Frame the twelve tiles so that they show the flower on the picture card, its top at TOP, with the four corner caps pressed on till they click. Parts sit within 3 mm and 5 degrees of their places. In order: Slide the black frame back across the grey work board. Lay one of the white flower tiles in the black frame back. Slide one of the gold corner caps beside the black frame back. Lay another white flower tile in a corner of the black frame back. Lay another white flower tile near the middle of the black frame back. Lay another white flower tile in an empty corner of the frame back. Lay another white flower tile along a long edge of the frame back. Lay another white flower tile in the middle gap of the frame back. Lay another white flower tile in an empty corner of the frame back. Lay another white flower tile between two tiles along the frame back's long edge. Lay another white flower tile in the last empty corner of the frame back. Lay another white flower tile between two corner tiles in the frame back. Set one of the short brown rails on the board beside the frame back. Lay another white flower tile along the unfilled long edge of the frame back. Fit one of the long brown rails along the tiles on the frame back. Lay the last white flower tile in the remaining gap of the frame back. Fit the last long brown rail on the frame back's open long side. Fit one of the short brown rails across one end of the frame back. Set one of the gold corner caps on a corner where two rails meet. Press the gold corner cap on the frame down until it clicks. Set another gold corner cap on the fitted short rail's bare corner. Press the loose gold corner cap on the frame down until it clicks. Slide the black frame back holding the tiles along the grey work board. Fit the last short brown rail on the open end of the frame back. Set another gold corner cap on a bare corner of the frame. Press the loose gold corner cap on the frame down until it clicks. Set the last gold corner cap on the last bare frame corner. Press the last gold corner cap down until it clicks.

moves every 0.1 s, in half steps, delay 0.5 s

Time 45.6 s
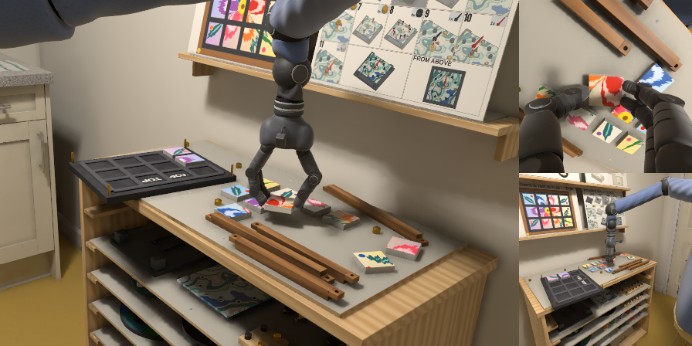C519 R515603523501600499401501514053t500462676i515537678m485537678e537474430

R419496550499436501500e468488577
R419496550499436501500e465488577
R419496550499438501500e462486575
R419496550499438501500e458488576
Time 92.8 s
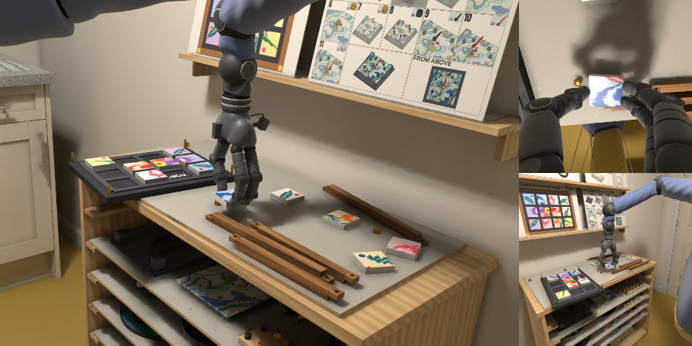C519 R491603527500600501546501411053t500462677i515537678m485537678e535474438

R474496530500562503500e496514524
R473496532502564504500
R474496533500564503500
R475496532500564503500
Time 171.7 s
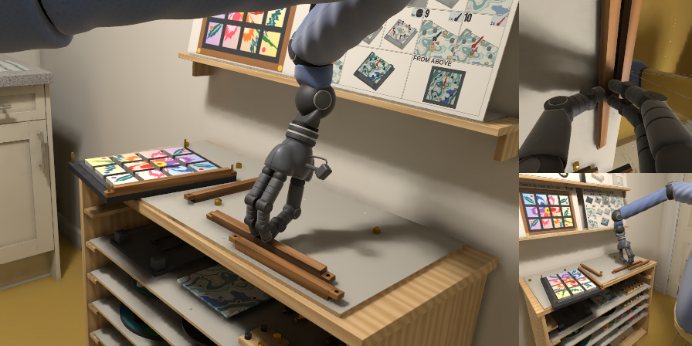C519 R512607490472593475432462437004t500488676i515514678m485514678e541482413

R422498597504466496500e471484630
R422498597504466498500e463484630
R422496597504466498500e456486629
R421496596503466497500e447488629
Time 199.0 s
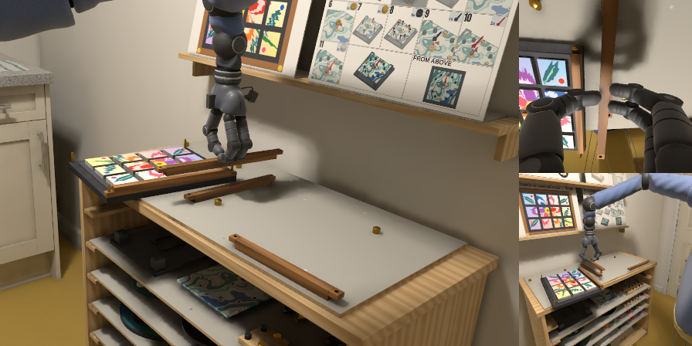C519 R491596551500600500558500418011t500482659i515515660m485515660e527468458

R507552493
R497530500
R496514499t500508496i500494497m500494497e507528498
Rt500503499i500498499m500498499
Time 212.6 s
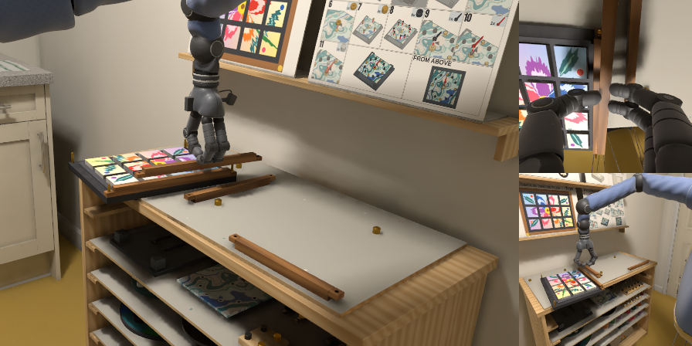C519 R469600566500600499557499418010t500482660i515515661m485515661e517472480

R407496578
R409498576
R414498570501498499500
R436500553e441510548
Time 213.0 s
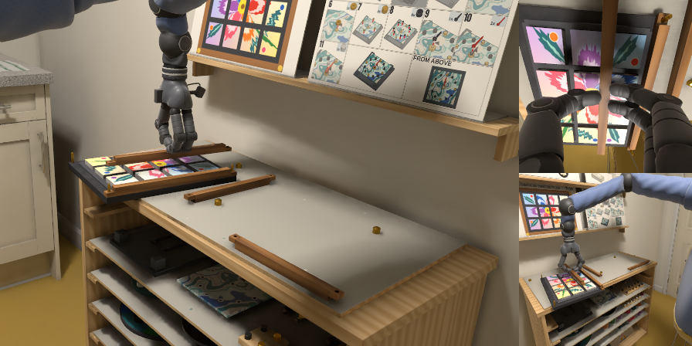C519 R449600584500600499557499418010t500482660i515515661m485515661e503473500

R457500534e460508531
R476500516e479508516
R489500509e490504507
R494498503501500501500
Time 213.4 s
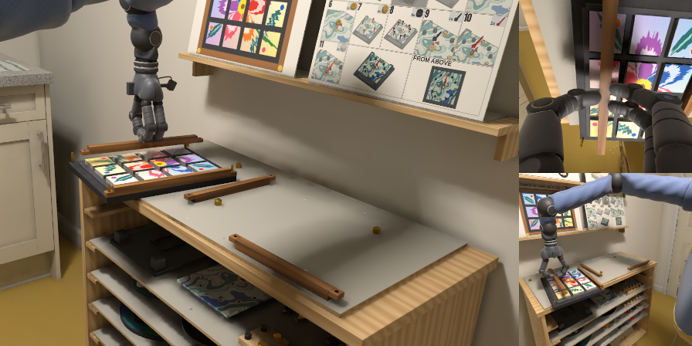C519 R429600601501600499558499418010t500482660i515515661m485515661e485476517

hold
R497498500
hold
hold
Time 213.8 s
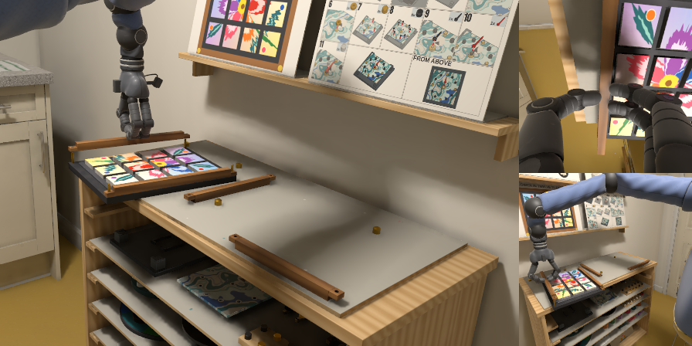C519 R423601606501600500558499418010t500482660i515515661m485515661e479477521

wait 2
R497500497
R499502499501502501500
R497502500
R497502500
R496502499
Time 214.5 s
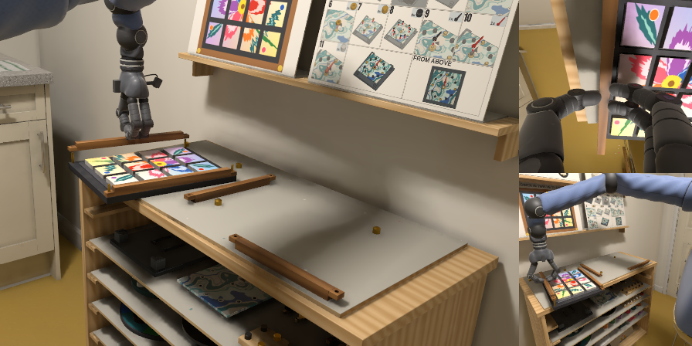C519 R423601606500600500558500418010t500482660i515515661m485515661e479477521

R497500497
R498500496
R500500497
R500500500
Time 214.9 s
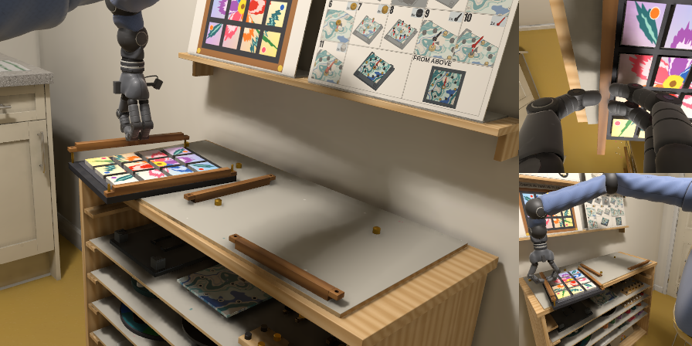C519 R423602606499600501557501418010t500482660i515515661m485515661e480478521

R499500501
R496500502
R494500500
R496500499
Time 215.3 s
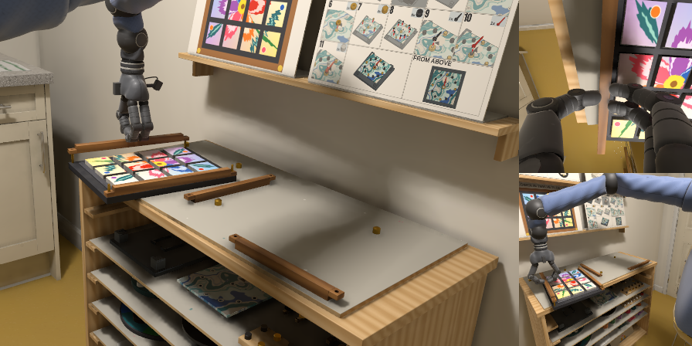C519 R423602606499600501557501418010t500482660i515515661m485515661e480478521

hold
R499498499
hold
hold
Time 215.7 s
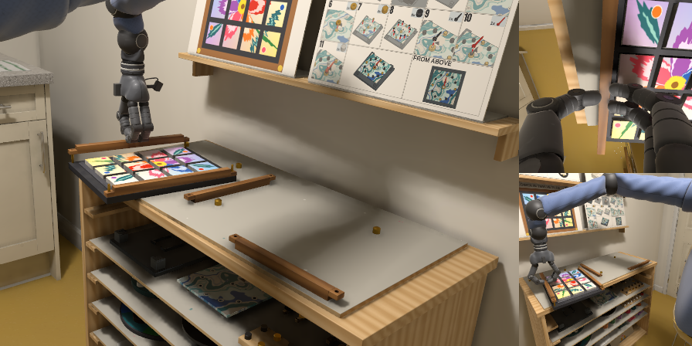C519 R423603606499600500557501418010t500482660i515515661m485515661e480478521

hold
R497504500
R497510500
R497516500
R497520500
R497516500
R497508500
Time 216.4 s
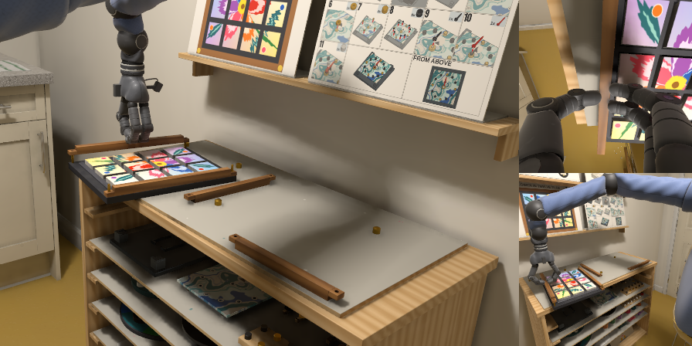C519 R423603606499600501557501418010t500482660i515515661m485515661e480479521

R496502499
R496500499
hold
hold
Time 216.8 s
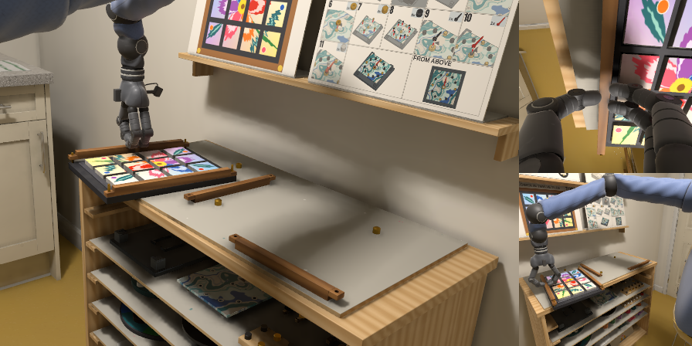C519 R423608606499600500557501418010t500482660i515515661m485515661e480482522

hold
Rt500508495i500493497m500494497
Rt500503498i500498499m500498499
Rt500499500i500501500m500501500
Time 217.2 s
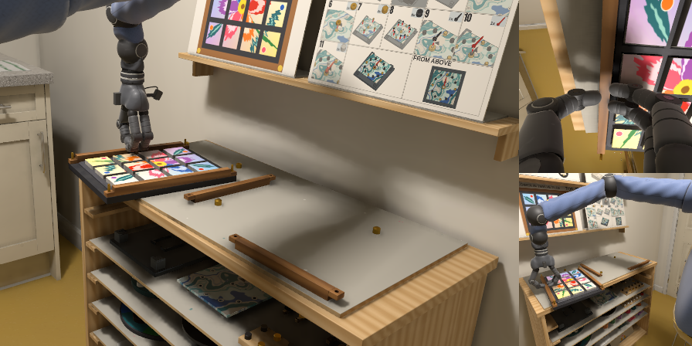C519 R423609606500600501557501418011t500482659i515515661m485515661e480482522

Rt500498500i500502500m500502500
Rt500496500i500504500m500504500
Rt500495500i500505500m500505500
Ri500505500m500505500
Rt500498499
Rt500500499i500502499m500502499
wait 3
R499494499
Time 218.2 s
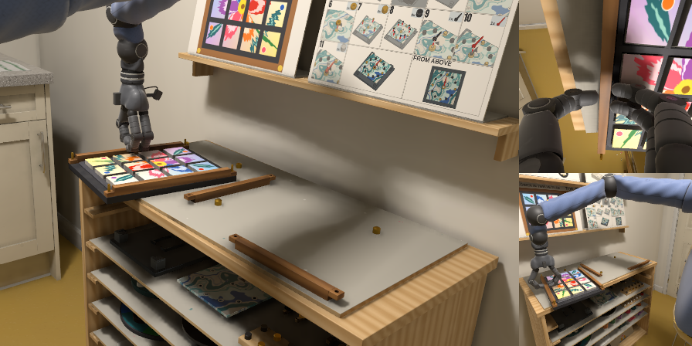C519 R423609606499600501557501418021t500477659i515520661m485520661e480482522

R505478489500504500500
R516462471500508500500
R538468442500516500500
R554486416499524499500
R564496403499528499500
R564500401499528501500e581500423
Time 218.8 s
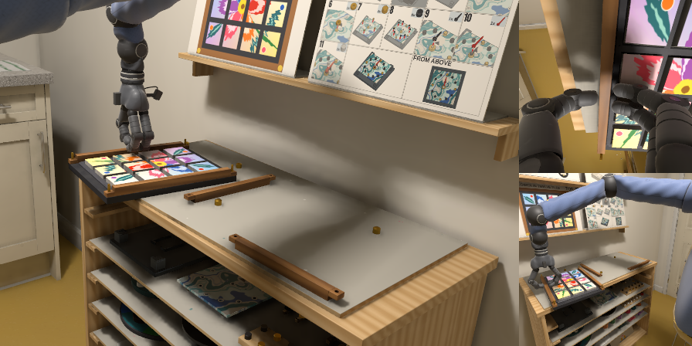C519 R423608606499600501557501418022t500477658i515521660m485521660e481481521

R565500399499530501500
R565500399497530500500
R565500399497530500500
R565500399497530500500
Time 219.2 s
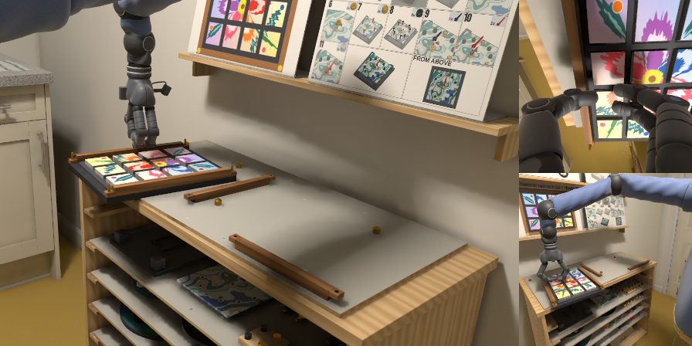C519 R433603592500600501544501410022t500477658i515521660m485521660e496479508

R566500398497530500500e564506403
R566500398497528500500e557500399
R567498401499528499500
R565500399499530499500
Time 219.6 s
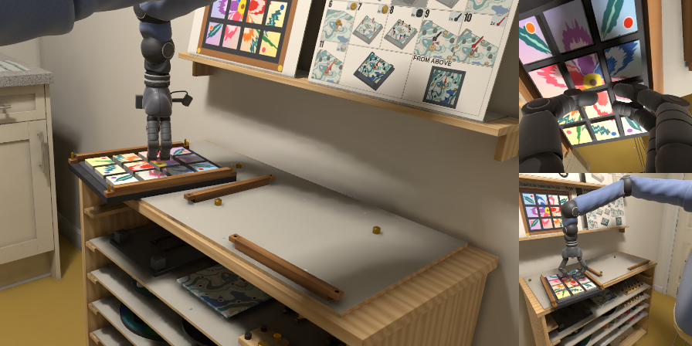C519 R448604569499600501523501403022t500477658i515521660m485521660e514479488

R565500399497530500500
R565500399497530500500e539514386
R565498399496528499500e533508383
R565500399497528500500e528516378
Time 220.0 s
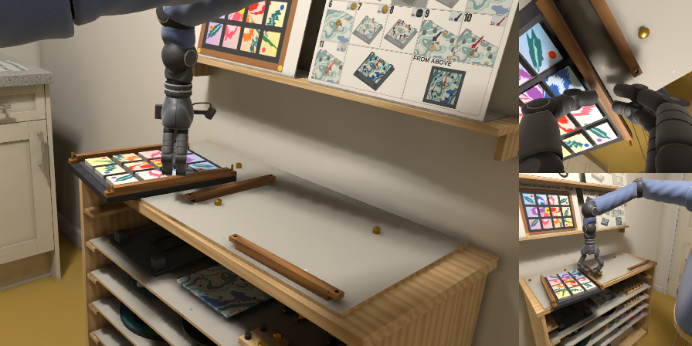C519 R463604547499600501501501400022t500477658i515521660m485521660e528480464

R567500401499530499500e525520369
R568498399499530499500e517520365
R565500399499530499500e510526364
R565500399499530499500e502528364
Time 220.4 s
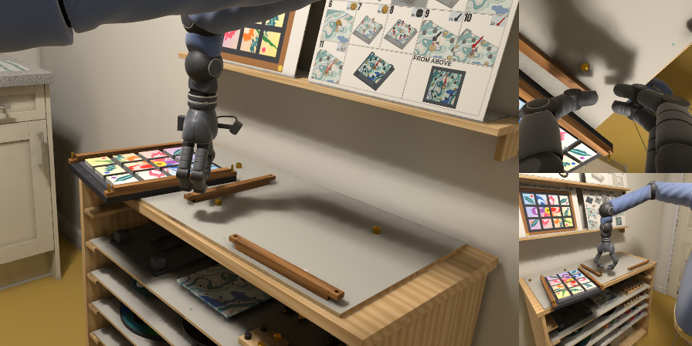C519 R478604524499600501477501403022t500477658i515521660m485521660e538483437

R564498401499528499500e495528363
R565498402499528499500e486532369
R562498408499528499500
R556500415497526500500
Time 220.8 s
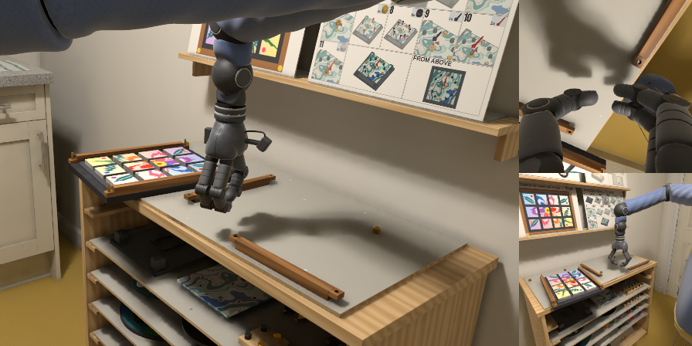C519 R494605502499600501456501410022t500477658i515521660m485521660e542487407

R541498437499518499500
R524498463497512497500
R511498483
R503498494
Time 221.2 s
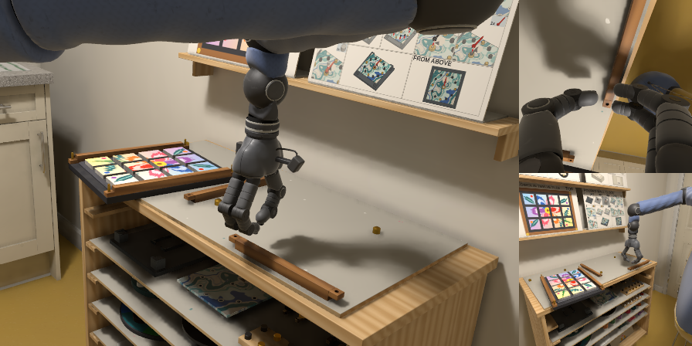C519 R509605480500600501437501422022t500477658i515521660m485521660e539494376

R499496499
hold
hold
hold
